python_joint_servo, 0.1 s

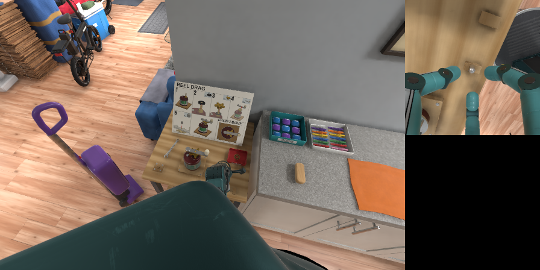R joints -66 4 89 -19 -58 -150, 266 336 56, 0 -1 -100, -76 -65 1, 37, tips 0 -27 153, 23 13 152, -24 14 153. Torso joints 813. Base. Head 66 54. Camera 60 67 898, 24 54 -81, 91 -41 0
arm.servo_j([-1.144, 0.066, 1.557, -0.332, -1.006, -2.611])
arm.gripper.move(0.037)
arm.move_thumb(0.000, -0.027, 0.153)
arm.move_index(0.023, 0.013, 0.152)
arm.move_middle(-0.024, 0.014, 0.153)
torso.move(0.813)
base.move(0.000, 0.000, 0.000)
head.move(1.150, 0.942)

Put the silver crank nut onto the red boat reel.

arm.servo_j([-1.145, 0.066, 1.524, -0.341, -0.967, -2.594])
arm.gripper.move(0.029)
arm.move_thumb(0.000, -0.021, 0.153)
arm.move_index(0.019, 0.011, 0.152)
arm.move_middle(-0.019, 0.011, 0.153)
